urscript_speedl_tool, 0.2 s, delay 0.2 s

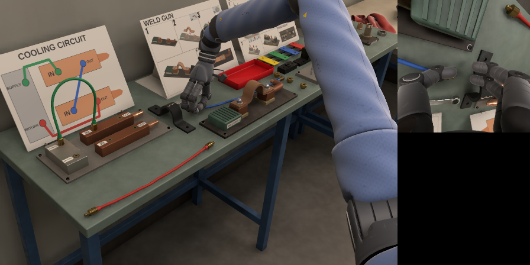R 23 827 1350, -18 93 -33, -47 -37 -80, 27, tips 0 -25 159, 15 24 160, -15 24 160. Base. Camera 856, 3 56 83, 100 -5 0

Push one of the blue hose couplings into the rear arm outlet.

speedl(in_tool([0.010, -0.026, -0.087, 0.25, 0.02, -1.06]), a=5)
rq_move(209)
set_thumb([0.000, 0.000, 0.000])
set_index([0.000, 0.000, 0.000])
set_middle([0.000, 0.000, 0.000])
set_base([0.000, 0.000, 0.00])
